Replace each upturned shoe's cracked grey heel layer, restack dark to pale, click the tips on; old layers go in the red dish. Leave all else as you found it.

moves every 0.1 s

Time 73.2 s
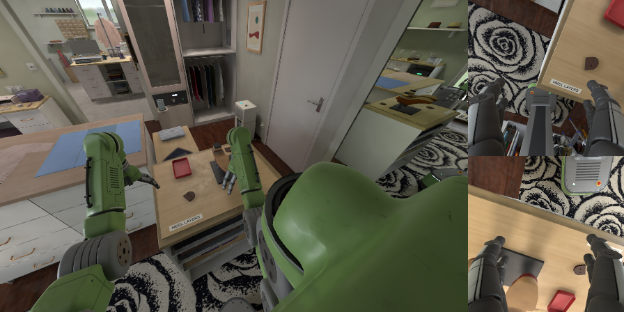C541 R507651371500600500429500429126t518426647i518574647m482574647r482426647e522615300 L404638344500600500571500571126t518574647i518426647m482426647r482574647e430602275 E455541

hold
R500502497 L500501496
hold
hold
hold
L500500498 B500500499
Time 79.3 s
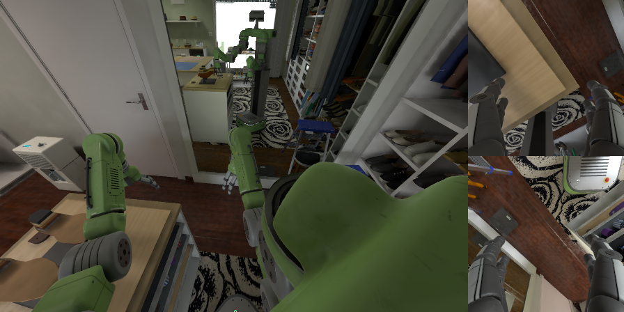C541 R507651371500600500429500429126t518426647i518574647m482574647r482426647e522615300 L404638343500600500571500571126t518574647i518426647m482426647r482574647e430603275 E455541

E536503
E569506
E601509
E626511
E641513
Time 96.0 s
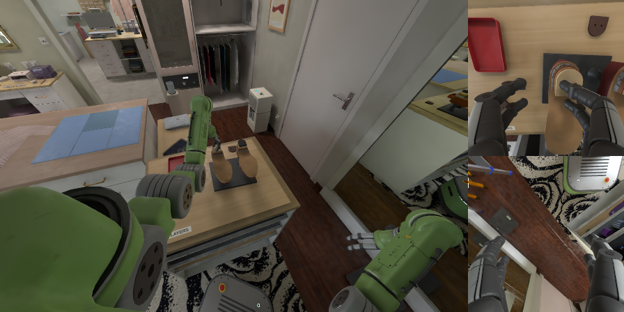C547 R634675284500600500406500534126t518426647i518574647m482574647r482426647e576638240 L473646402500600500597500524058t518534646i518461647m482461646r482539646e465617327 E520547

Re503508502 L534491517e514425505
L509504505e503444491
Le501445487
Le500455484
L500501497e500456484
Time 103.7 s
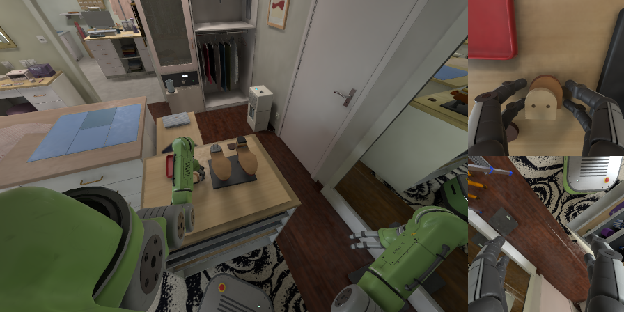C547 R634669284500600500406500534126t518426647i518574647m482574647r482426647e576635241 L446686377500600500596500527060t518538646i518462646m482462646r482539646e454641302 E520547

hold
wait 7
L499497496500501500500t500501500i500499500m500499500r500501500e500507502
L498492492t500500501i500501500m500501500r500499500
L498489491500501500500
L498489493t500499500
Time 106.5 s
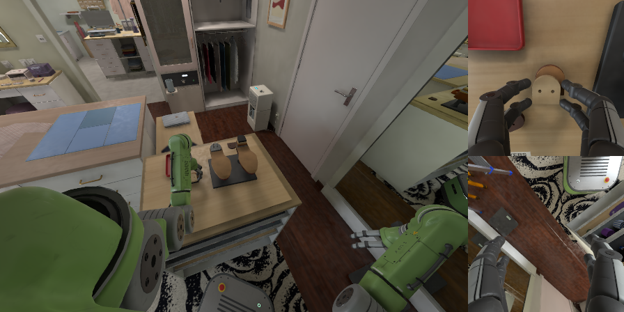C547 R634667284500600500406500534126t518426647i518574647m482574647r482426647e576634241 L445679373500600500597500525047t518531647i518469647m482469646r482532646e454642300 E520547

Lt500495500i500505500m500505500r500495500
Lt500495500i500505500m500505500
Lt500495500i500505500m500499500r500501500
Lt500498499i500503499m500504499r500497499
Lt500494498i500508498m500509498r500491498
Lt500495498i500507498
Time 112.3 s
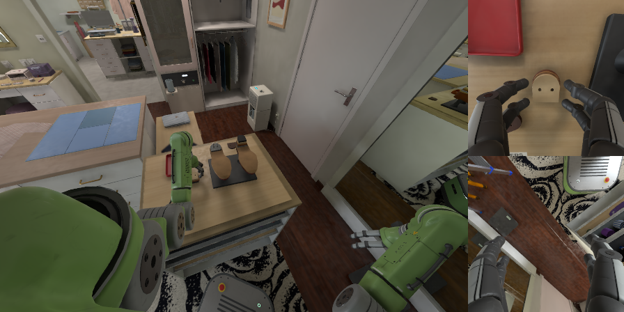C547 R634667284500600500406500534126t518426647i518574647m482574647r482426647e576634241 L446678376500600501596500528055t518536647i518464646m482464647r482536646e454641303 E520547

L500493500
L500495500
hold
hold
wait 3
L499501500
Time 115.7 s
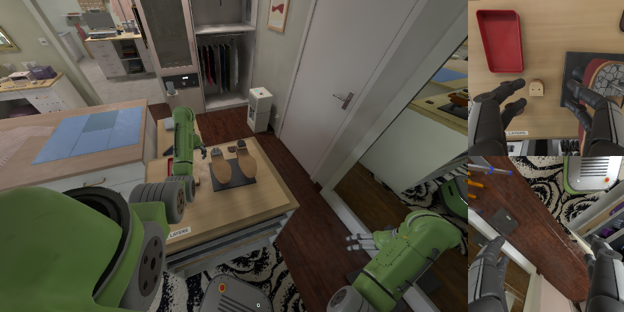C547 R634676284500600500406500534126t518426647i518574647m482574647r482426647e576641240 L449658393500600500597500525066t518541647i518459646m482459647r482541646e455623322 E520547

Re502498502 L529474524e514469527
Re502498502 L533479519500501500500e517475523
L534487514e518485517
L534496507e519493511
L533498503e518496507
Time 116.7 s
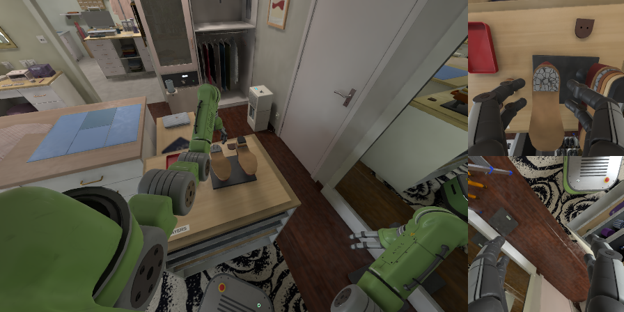C547 R633670284500600500406500534126t518426647i518574647m482574647r482426647e576636241 L476641404500600500597500524066t518541647i518459646m482459647r482541646e468607332 E520547

Le500463491
Le500463491
Le500463491
Le500463491
Le500463491
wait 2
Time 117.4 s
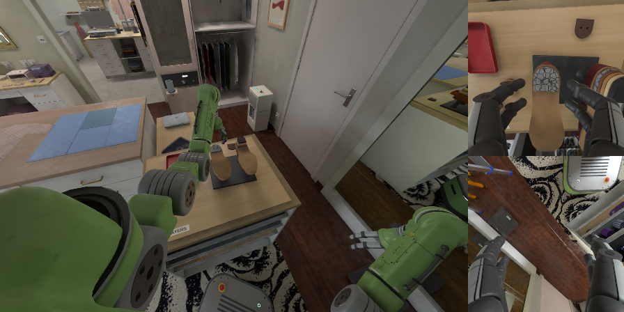C547 R633670284500600500406500534126t518426647i518574647m482574647r482426647e576636241 L476641404500600500597500524066t518541647i518459646m482459647r482541646e468607332 E520547

L500507499
L500515498
L500522498
L500525499t500497500i500503500m500503500r500497500
L500522499t500495500i500505500m500505500r500495500
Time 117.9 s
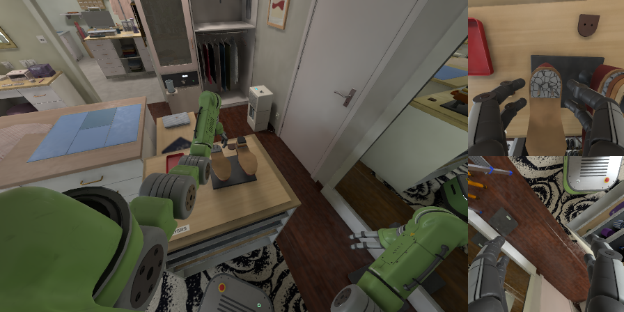C547 R633670284500600500406500534126t518426647i518574647m482574647r482426647e576636241 L477649404500600500597500524066t518541647i518459646m482459647r482541646e468611330 E520547

L500516499t500495500
L500509499501501500500t500495500i500505500m500505500r500495500
Lt500495500i500505500m500505500r500495500
Lt500495500i500505500m500505500r500495500
Lt500495500i500505500m500501500r500500501
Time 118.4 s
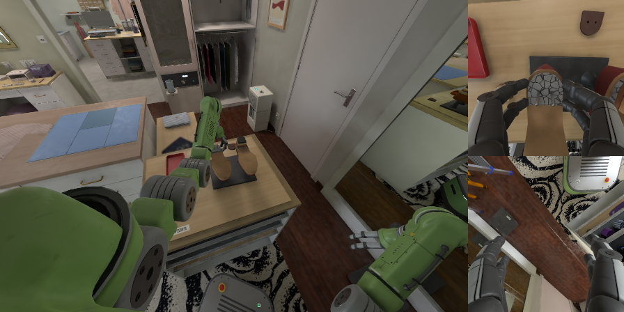C547 R634670284500600500406500534126t518426647i518574647m482574647r482426647e576636241 L477653404500600500597500524052t518533647i518465646m482464647r482535646e468612329 E520547

Lt500498500i500502500m500503500r500497500
Lt500495499i500508499m500509499r500492499
Lt500491498i500513498m500515498r500486497
Lt500490497i500515497m500516497r500485497
hold
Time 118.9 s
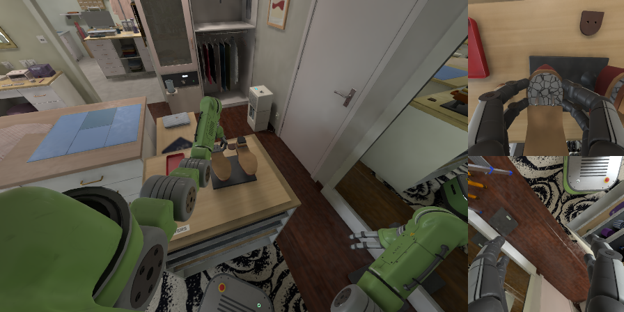C547 R634670284500600500406500534126t518426647i518574647m482574647r482426647e576636241 L477653404500600500597500523049t518531646i518467647m482465647r482534646e468612329 E520547

hold
L499494499m500514497
L499485499
L499475499
L499471499500499500500
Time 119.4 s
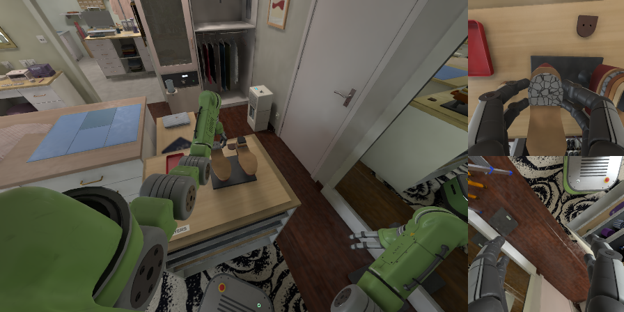C547 R634670284500600500406500534126t518426647i518574647m482574647r482426647e576636240 L477645404500600501597500524048t518531646i518467646m482465646r482534646e468611330 E520547

L495475500500497500500
L488483501499494500500
L477494503499488500500
L466502506500481500500
L456514506500474500500
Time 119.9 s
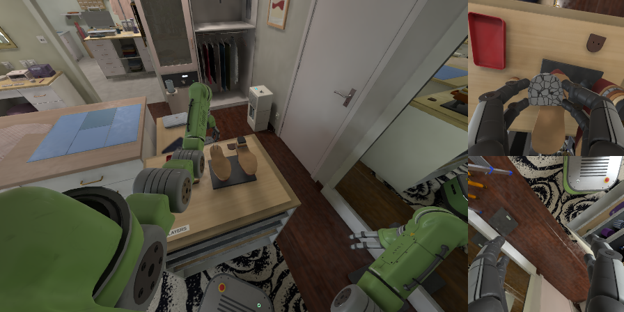C547 R633670284500600500406500534126t518426647i518574647m482574647r482426647e576636241 L465640406500600500589500546048t518531646i518467646m482465646r482534646e463605333 E520547

L449522506500469500500
L449532503500466500500
L451538500501466501500
L452542496501466501500
L453542493501466500500
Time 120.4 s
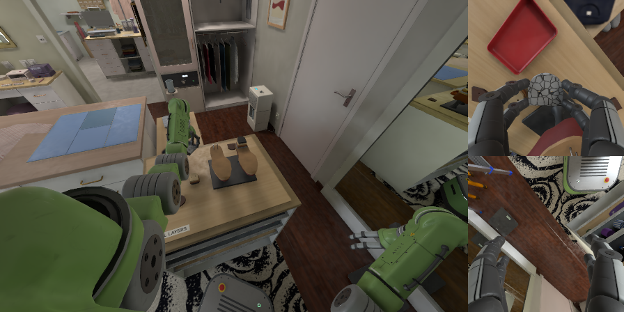C547 R634670284500600500406500534126t518426647i518574647m482574647r482426647e576636240 L438659407500600499544501590048t518531646i518467646m482465646r482534646e450608332 E520547

L454541489501466500500
L456539487501467501500
L462534487501472501500
L470527488500477501500
L479519492500484500500
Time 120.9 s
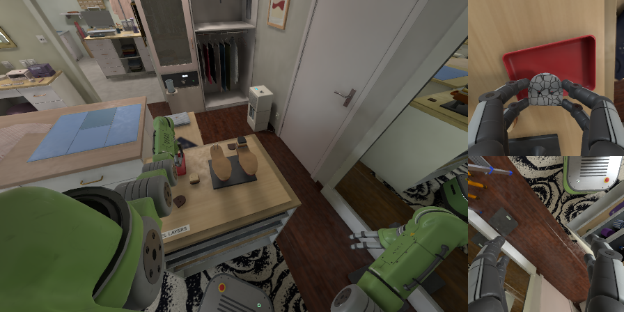C547 R634669284500600500406500534126t518426647i518574647m482574647r482426647e576636241 L418678401500600499493501600048t518531646i518467646m482465646r482534646e440612327 E520547

L487512495501490500500
L494505497
hold
L501500499500500501500
hold
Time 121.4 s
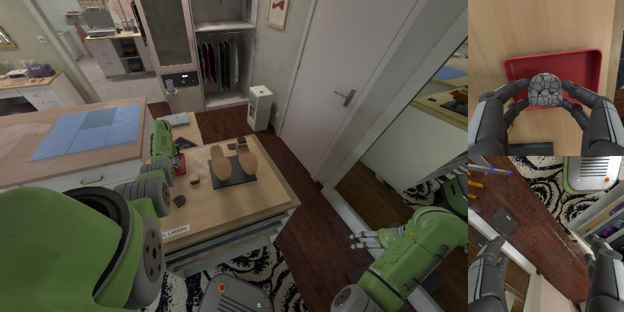C547 R634670284500600500406500534126t518426647i518574647m482574647r482426647e576636241 L415680400500600500486500599048t518531646i518467646m482465646r482534646e438613326 E520547

hold
hold
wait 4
L499504499
L498508500
L498513500
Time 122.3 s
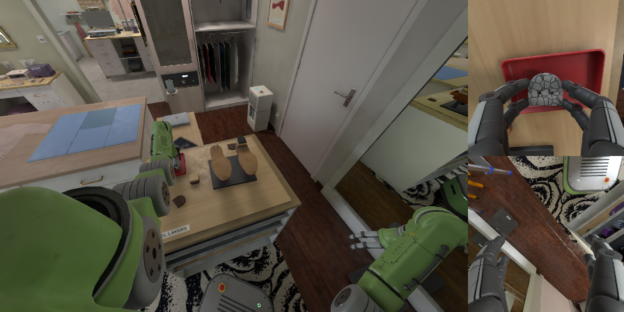C547 R634670284500600500406500534126t518426647i518574647m482574647r482426647e576636241 L415682401500600500487500599048t518531646i518467646m482465646r482534646e438612327 E520547

L499515500
L500514499
L500510499t500494499i500510498m500511498r500489498
Lt500498500i500503500m500504500r500496500
L500501500t500501500i500499500m500499500r500501500
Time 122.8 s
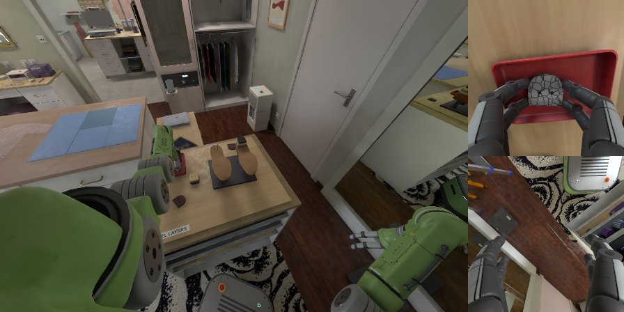C547 R634670284500600500406500534126t518426647i518574647m482574647r482426647e576636241 L414687400500600500486500599050t518532647i518466647m482464647r482534647e437609328 E520547

Lt500501500i500499500m500499500r500501500
Lt500502500i500498500m500498500r500502500
Lt500502500i500498500m500498500r500502500
Lt500507500i500495500m500494500r500506500
Lt500506500m500495500r500506500
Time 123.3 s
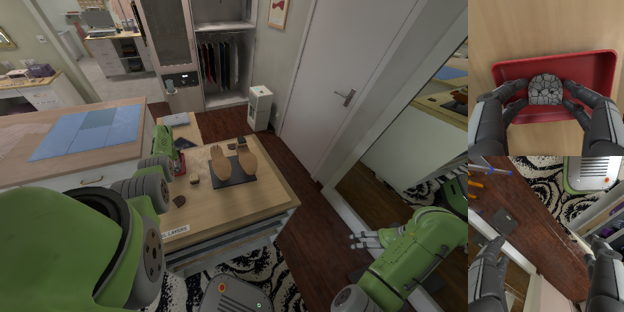C547 R634670284500600500406500534126t518426647i518574647m482574647r482426647e576636241 L414687401500600500487500599059t518537647i518462647m482460647r482538647e437609328 E520547

hold
Lr500502500
hold
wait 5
L500493499
L500486498500498500500t500502500i500499500m500499500r500501500
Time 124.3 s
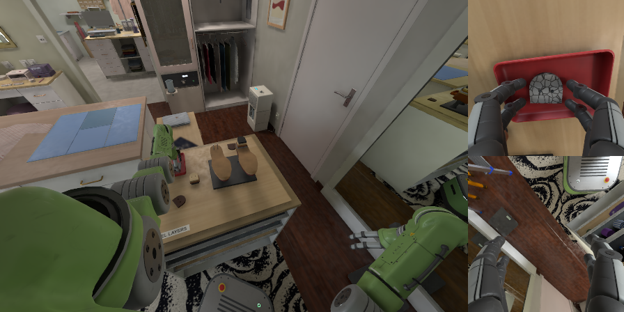C547 R634670284500600500406500534126t518426647i518574647m482574647r482426647e576636241 L414685401500600500486500599064t518540647i518460647m482458647r482541647e437610328 E520547

L502484495500493499500m500501500r500500499
L503485491500486499500t500501500r500499500
L504489487500478500500i500499500r500499500
L505494484500471500500
L506498481500465500500
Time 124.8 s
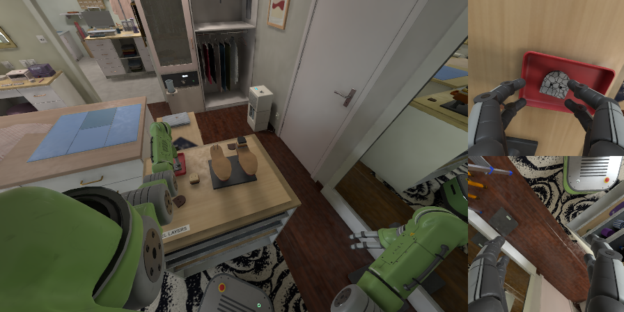C547 R634670284500600500406500534126t518426647i518574647m482574647r482426647e576636241 L416679395500600501449499586066t518541647i518459647m482458647r482541646e439621321 E520547

L506500478499461500500r500501500
L506500477499459500500
L506501477500458500500
L506501478500459499500
L506501478499459499500
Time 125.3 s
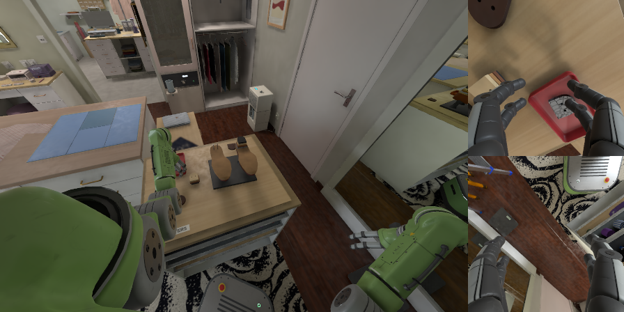C547 R634670284500600500406500534126t518426647i518574647m482574647r482426647e576636241 L419679383500600501403500525066t518541647i518459647m482458647r482541646e442633311 E520547

L507502478499459500500
L507503478499459500500
L506503478500459499500
L506502478500459500500
L506503478499459500500
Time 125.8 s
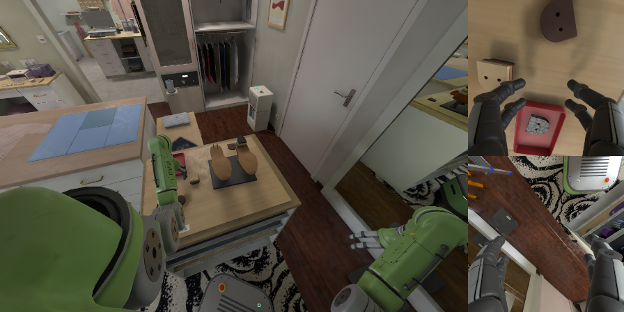C547 R634670284500600500406500534126t518426647i518574647m482574647r482426647e576636241 L423679372500600501410500456066t518541647i518459647m482459647r482541646e445641301 E520547

L506503478499459499500
L506504478500459499500
L506504479500459500500
L506505479499461500500
L506505480499462500500
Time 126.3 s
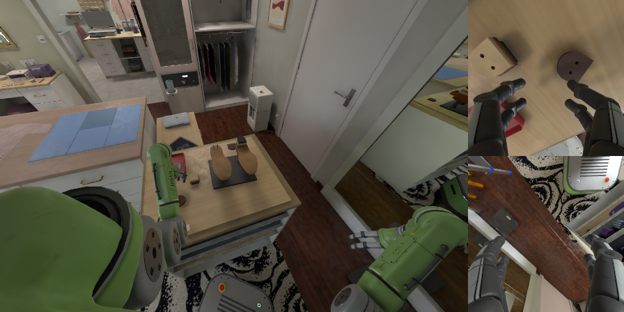C547 R634670284500600500406500534126t518426647i518574647m482574647r482426647e576636241 L427680359500600500474500403066t518541647i518459647m482459647r482541646e448646291 E520547

L505506480500461500500
L505506479500460500500
L506506479500460499500
L506506479500461499500
L505506482500466500500
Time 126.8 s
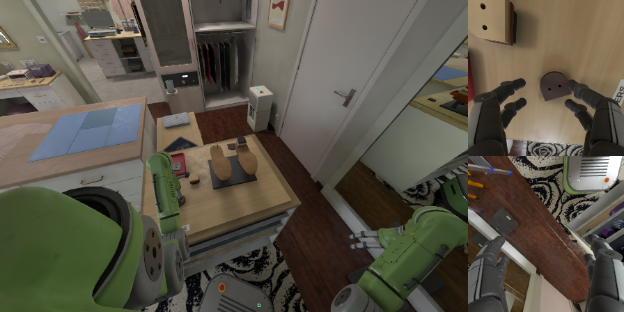C547 R634670284500600500406500534126t518426647i518574647m482574647r482426647e576636241 L430682348500600500547500412066t518541647i518459647m482459647r482541646e451649280 E520547

L504506485500471500500
L503505490500479500500
L501504494500487500500
L500503496500494500500
L500503498
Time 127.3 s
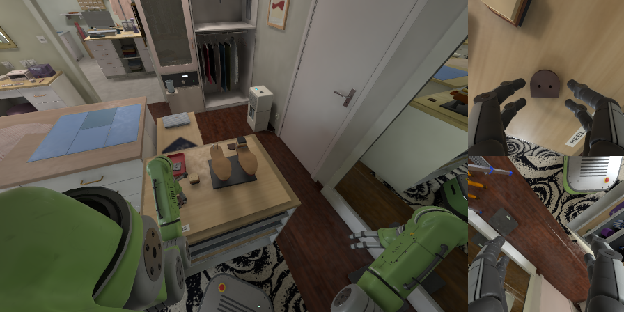C547 R634670284500600500406500534126t518426647i518574647m482574647r482426647e576636241 L431683344500600500570501428066t518541647i518459647m482459647r482541646e453650275 E520547

hold
L500502500500500500500
hold
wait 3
L499504500
L499505500
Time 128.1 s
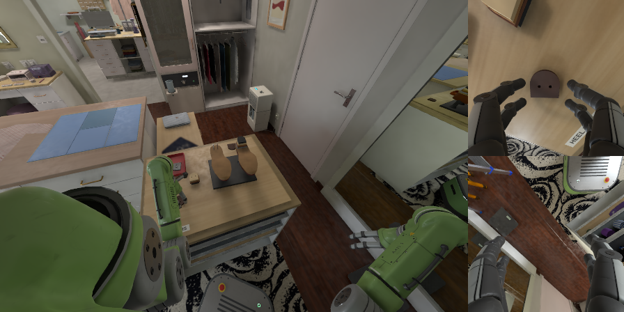C547 R634670284500600500406500534126t518426647i518574647m482574647r482426647e576636241 L431683344500600500570500428066t518541647i518459647m482459647r482541646e453650275 E520547

hold
hold
L499508499
L498513500t500497500i500503500m500503500r500497500
L498514500t500495500i500505500m500505500r500495500
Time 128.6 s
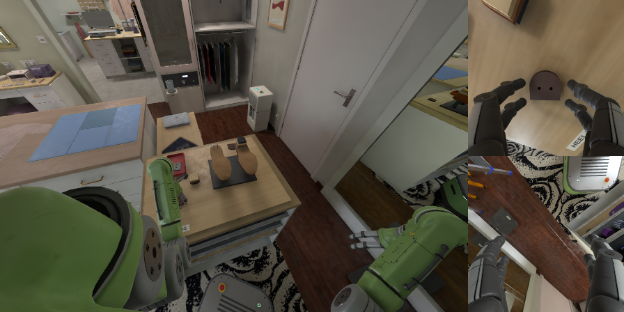C547 R634670284500600500406500534126t518426647i518574647m482574647r482426647e576636241 L430686344500600500570500428066t518541647i518459647m482459647r482541646e453651275 E520547

L499512500t500495500m500505500
L499508500t500495500i500505500m500505500r500495500
L499503500500500500500t500495500i500505500m500505500r500495500
Lt500495500i500505500m500505500r500495500
Lt500495500i500505500m500505500r500495500
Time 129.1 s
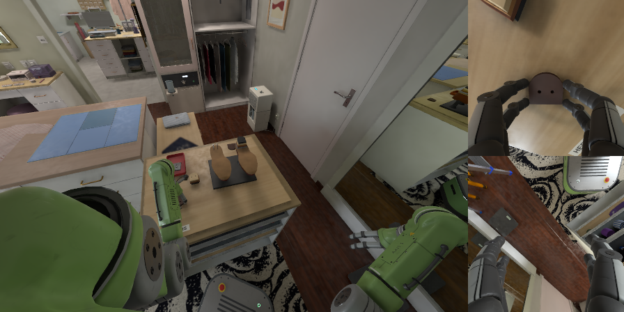C547 R634670284500600500406500534126t518426647i518574647m482574647r482426647e576636241 L430689345500600500570500428054t518534647i518465647m482464647r482537646e453651275 E520547

Lt500501500i500505500m500501500r500495500
Lt500501500i500501500r500499500
Lt500496499i500505499m500506499r500495499
Lt500492498i500509498m500510498r500491498
hold
Li500509499r500491499
L501502499
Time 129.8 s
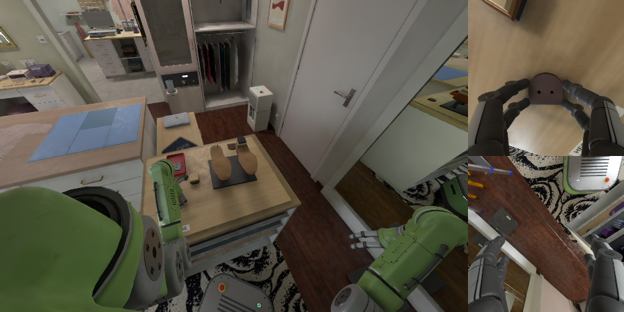C547 R634670284500600500406500534126t518426647i518574647m482574647r482426647e576636241 L430689344499600500570501428049t518532646i518467646m482465646r482535646e453651275 E520547

L501496499
L501488500500502499500
L502481503500509500500
L504478506500518500500
L507480509500527500500
